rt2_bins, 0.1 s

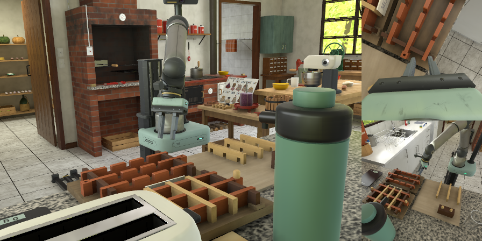R 518 -336 117, 18 -31 -93, -86 -51 0, 32. Base. Camera 1372 -896 395, -79 57 -22, 59 81 -3

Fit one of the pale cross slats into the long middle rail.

0 129 143 127 128 128 150 180 128 128 128
